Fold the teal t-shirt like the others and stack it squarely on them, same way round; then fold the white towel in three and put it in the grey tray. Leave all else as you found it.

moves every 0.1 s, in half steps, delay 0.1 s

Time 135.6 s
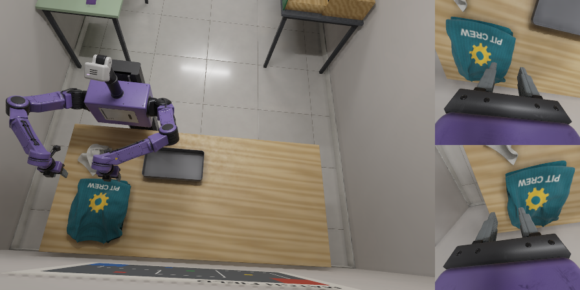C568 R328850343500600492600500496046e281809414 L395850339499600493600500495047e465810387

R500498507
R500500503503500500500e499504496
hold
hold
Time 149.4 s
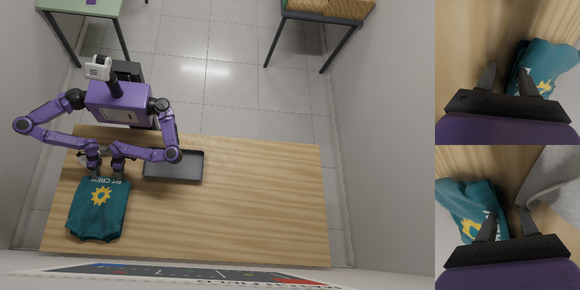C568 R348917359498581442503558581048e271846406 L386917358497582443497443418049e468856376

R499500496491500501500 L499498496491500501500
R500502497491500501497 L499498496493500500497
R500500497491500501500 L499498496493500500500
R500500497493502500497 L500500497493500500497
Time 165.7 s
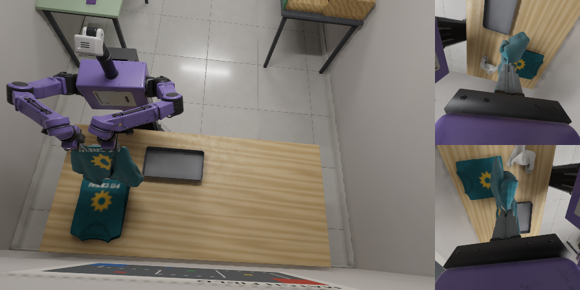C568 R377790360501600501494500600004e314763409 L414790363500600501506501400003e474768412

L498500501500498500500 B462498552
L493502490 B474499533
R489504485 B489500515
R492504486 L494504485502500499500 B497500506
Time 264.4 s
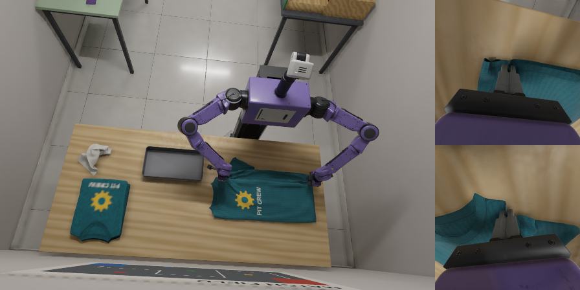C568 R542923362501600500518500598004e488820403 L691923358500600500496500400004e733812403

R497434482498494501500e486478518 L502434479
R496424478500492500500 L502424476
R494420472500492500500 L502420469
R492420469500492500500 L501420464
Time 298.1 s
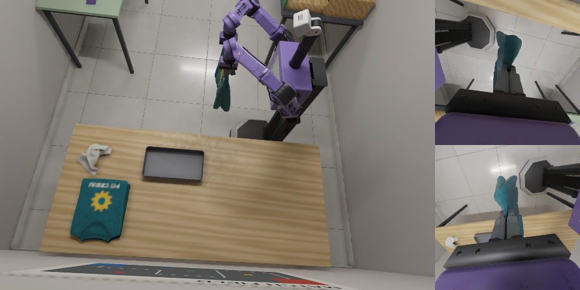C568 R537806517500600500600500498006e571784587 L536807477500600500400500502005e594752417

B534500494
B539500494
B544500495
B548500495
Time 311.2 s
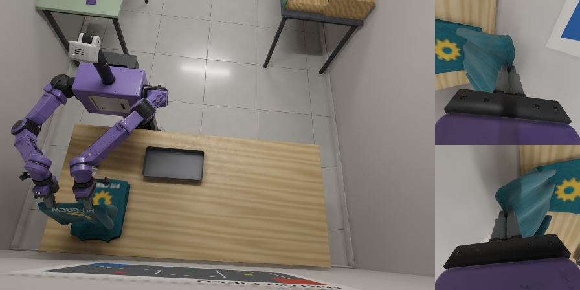C568 R344813296498580439503561579006e298810385 L385813295498579439497439421005e440764393

R488512439476500500500 L487512438477500502500
R486514441476500500500 L488512439476500500500
R489516441476500500500e500524497 L489516441476500500500
R488516442476500500500e499524498 L488516442476500500500
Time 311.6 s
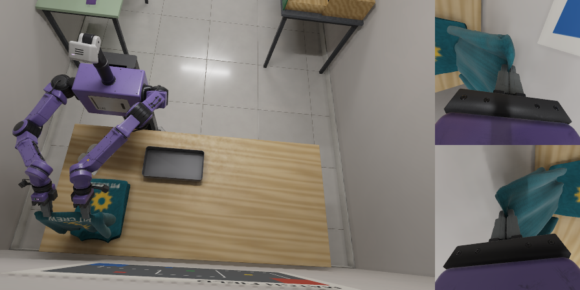C568 R342815287497571430503570571006e298812384 L383815285498572430497430429005e436768390

R490516445476500500500e502526499 L489516444476500500500e479518488
R491518447476500500500 L488518447476500500500e474530484
R491520450476500500500 L489518448476500500500
R492524451478500501500 L492524451478500501500
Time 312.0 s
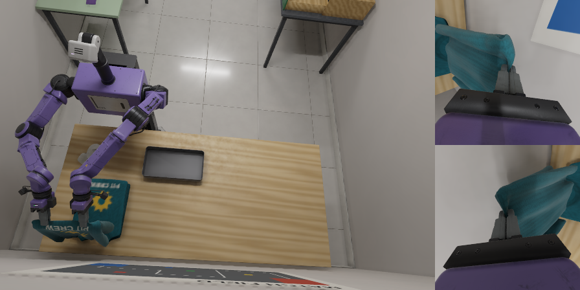C568 R341818278497562422502578562006e298816384 L381817276497562422497422438005e431772387

R491526454481500501500 L491526454481500501500
R494534458486500501500 L495534456484500502500
R498540460487500499500 L496540461488500501500
R501542464490498500500 L500542463488500501500
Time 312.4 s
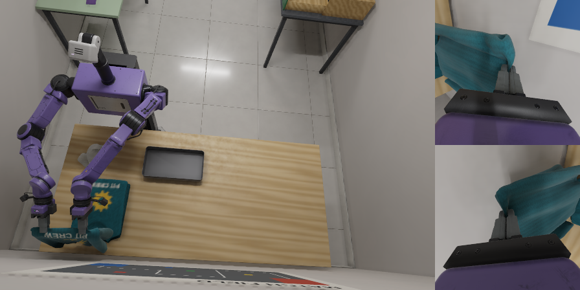C568 R339822271496555416502584555006e299819384 L380822269497555416498416445005e427778385

R502542469490498500500 L499542468
R502534476 L501536474493500500500
R500528483494500499500 L500526483
R500516490 L500514490496500501500
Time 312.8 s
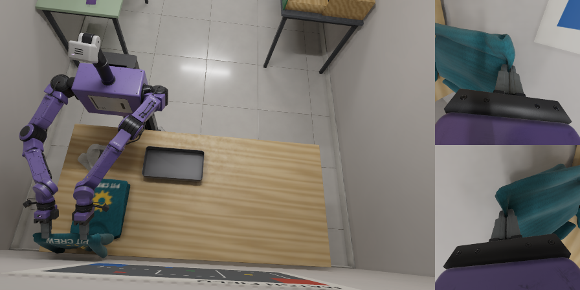C568 R339829265497551414502586551006e300821384 L380828264497551414498414449005e424785382

hold
hold
L501500502
hold
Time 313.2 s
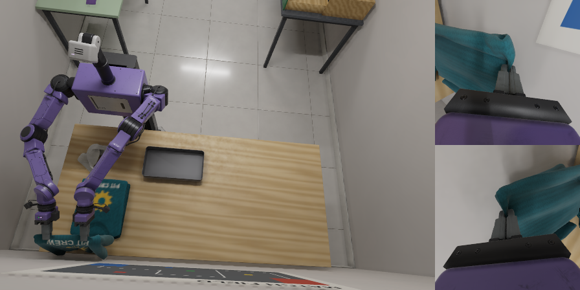C568 R339830264497550414502586550006e301822383 L379830263497550414498414450005e424786381

hold
hold
hold
hold
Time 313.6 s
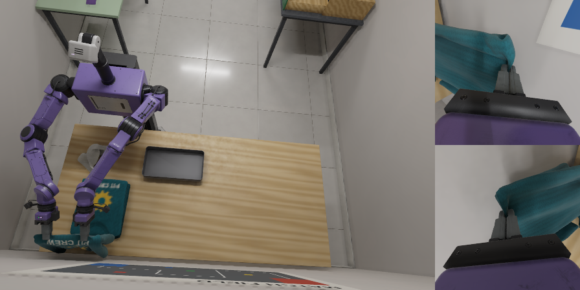C568 R339830264497550414502586550006e301822383 L380830263497550414498414450005e424786381

hold
R500496503
hold
hold
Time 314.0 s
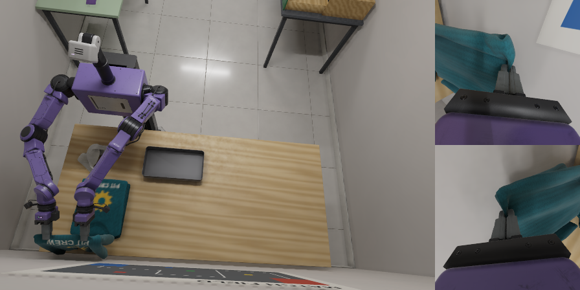C568 R339830265497550414502586550006e301822383 L380830263497550414498414450005e424786381

R501498502
hold
hold
hold
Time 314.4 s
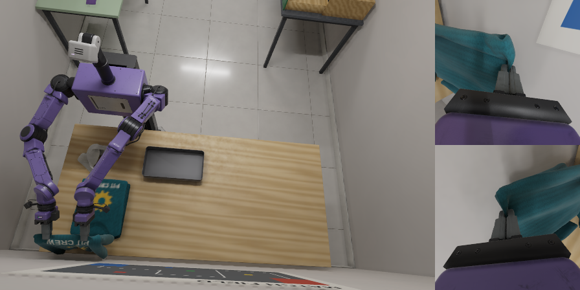C568 R339830265497550414502586550006e301822383 L380830263497550414498414450005e424786381

hold
hold
hold
hold
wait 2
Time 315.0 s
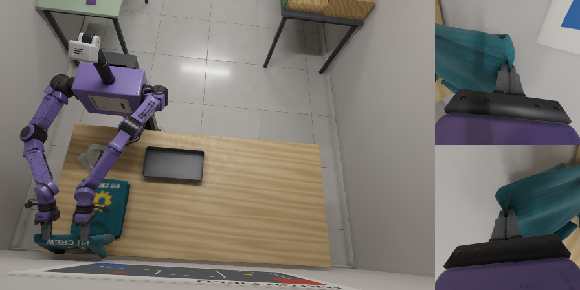C568 R339830265497550414502586550006e301822383 L380830263497550414498414450005e424786381

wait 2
R500506500 L500506500
R499516498e501514502 L500514497
R500528497 L499528496
R499538496 L499538496
R500544497 L499544498
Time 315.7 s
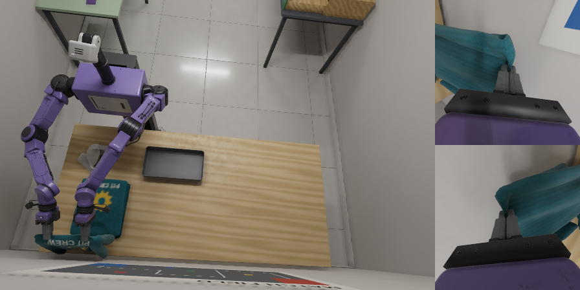C568 R339832264497550414502586550006e301823383 L380832263497550414499414450005e423787381

R501546504503500500500 L499544506502500499500
R501542522506500501500 L501542522504500499500
R501536539508500501500e477524512 L501538539509500499500
R501534556510500500500 L503532555512500499500
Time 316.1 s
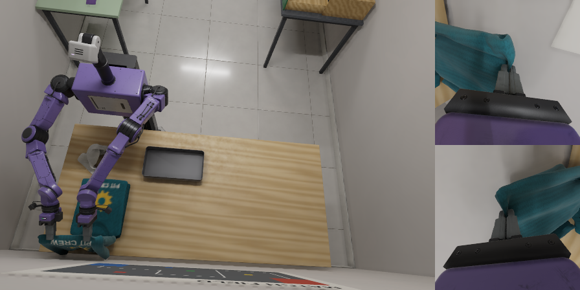C568 R339839265497552414502586552006e300825384 L379840264497551414498414449005e422789381

R503530565512500499500 L504528564512500499500e513452518
R501530566512500499500 L504530566513500501500e521456512
R502532563513500501500 L503532562513500501500
R502534558514500499500 L501534559514500499500
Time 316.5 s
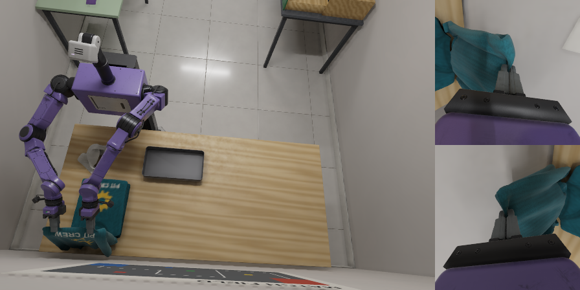C568 R340844275497556417502583556006e295829387 L380844273497556417498417444005e423783384

R504534556514500499500 L501534556514500499500
R501534556514500499500e477518517 L501534556514500499500
R501536556514500499500e477516517 L502536558514500499500
R501536556514500499500e479514515 L502536558514500499500
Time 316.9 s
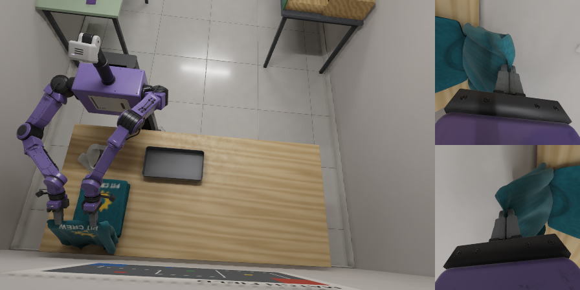C568 R340850283497562422502578562006e290831390 L380850281497562422498422438005e425778386

R502536553514500499500e479512515 L503538555514500499500
R503538552514500499500e480514517 L502538553514500499500
R503540552514500499500 L503540552514500499500
R502540550514500499500 L502540550514500499500
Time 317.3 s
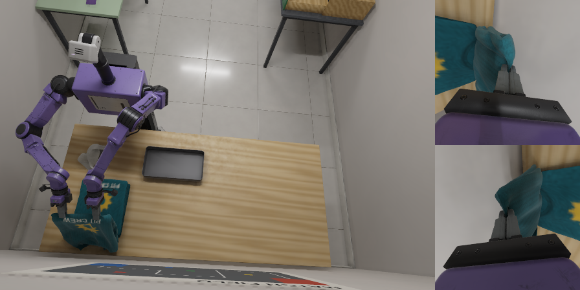C568 R340855292498568427503573568006e286834393 L381856290497568427498427432005e425775388

R502542550514500499500 L502542550514500499500
R501542549514500499500 L501542549514500499500
R501544549513500501500 L501544549513500501500
R503546548513500501500e489514513 L501546549513500501500
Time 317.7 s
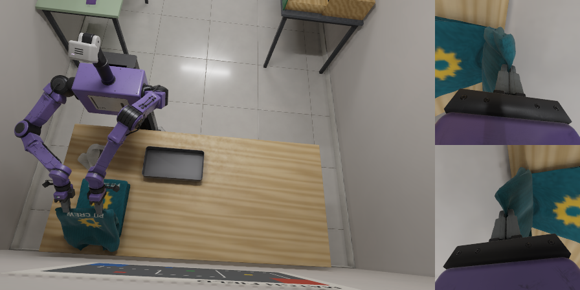C568 R341862299498573432503568573006e284835395 L381862297497573432497432427005e425773389

R503546548513500501500e489518515 L501546549514500499500
R503546548514500499500 L503546548514500499500
R501546546514500499500 L503546548514500499500
R501548546514500499500 L503548548514500499500
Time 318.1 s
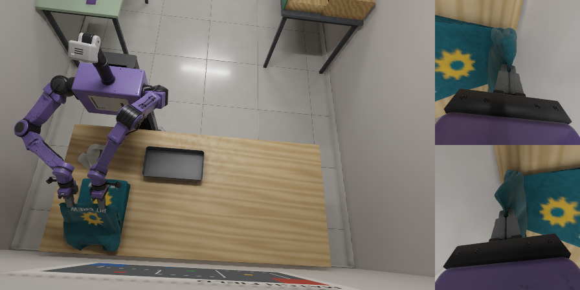C568 R341869307498577437503563577006e281837398 L381869305497578437497437422005e425773389

R501546546514500499500 L501546546514500499500e502508493
R503548548514500499500 L501546546514500499500e506510491
R503548548514500499500 L501546546514500499500e507510490
R501548546516500501500 L503548548514500499500
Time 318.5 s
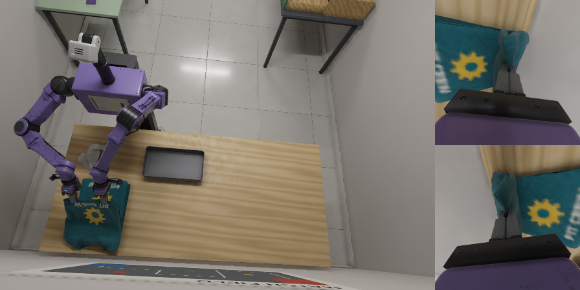C568 R341875313498581442503558581006e279839400 L381875311498582442497442418005e425774388

R501546546517500500500 L503548548516500498500
R501548546517500500500e495514511 L501548546517500500500
R501548546517500500500e495514511 L501548546517500500500
R501548546517500500500e497516512 L501548546517500500500
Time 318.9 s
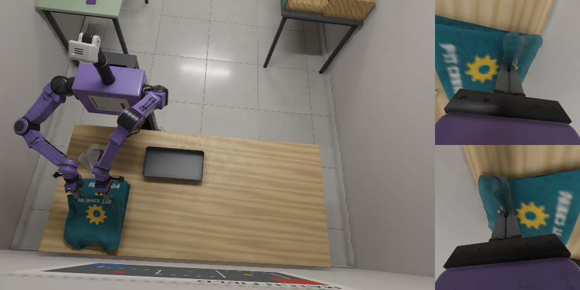C568 R342883320498586449503551586006e278840402 L382883318498586449497449414005e425776387

R500548544517500500500e495512511 L503548545517500500500
R500548544516500498500e495512511 L503548545517500500500
R501548546516500498500e495512511 L501548546516500501500
R503548545516500498500e495512511 L501548546514500499500
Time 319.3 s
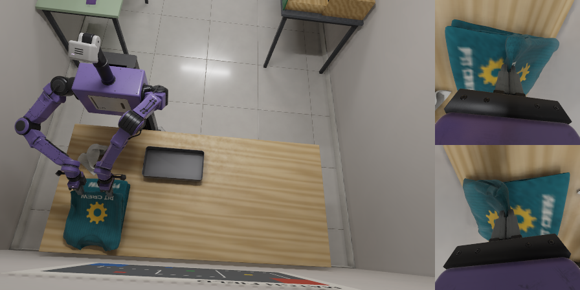C568 R342891328499590457504543590006e277843404 L382891326498591458497458409005e426778385

R503546545517500500500e497512510 L501548546514500499500
R501548546516500501500e498514511 L501548546516500498500
R501548546516500501500 L500548544517500500500
R501548546516500501500 L500548544517500500500
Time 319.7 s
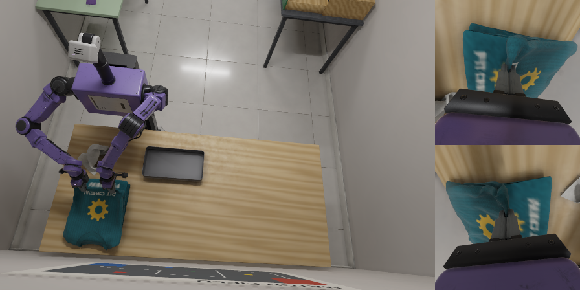C568 R342899335499594465504535594006e277845405 L382899333499594465497465406005e426782383

R503546545516500498500 L501546546514500499500
R503546548516500498500 L503544548514500499500
R501542549514500499500 L502542550514500499500
R500536547513500501500 L503536548513500501500
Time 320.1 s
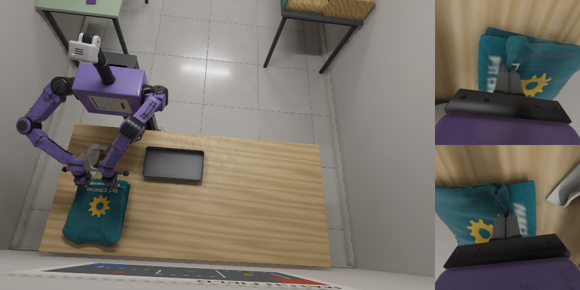C568 R343906342499596473504527596006e276846407 L382906340499596473496473404005e426785381

R502530543512500499500e495512514 L503532545510500500500
R503524538510500500500 L503524538508500501500
R502518530 L501518529507500500500
R501512519 L500510520
